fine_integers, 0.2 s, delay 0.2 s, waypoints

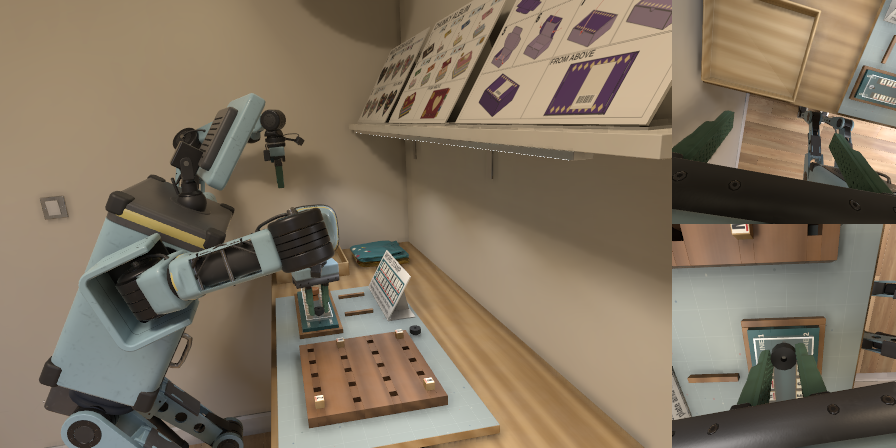R 408 -76 83, 0 0 -100, -98 -18 0, 27. L 357 394 352, 0 0 -100, 0 -100 0, 110. Base. Camera 326 -1093 554, 14 96 -24, 98 -16 -8
40831,-7553,8311,24088,-20154,-52,2673,35721,39430,35199,31413,2,7,11000,0,0,0

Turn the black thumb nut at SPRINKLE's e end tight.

40923,-7617,8001,24008,-20114,-66,3671,35792,39402,35186,31412,0,-3,11000,11,58,7
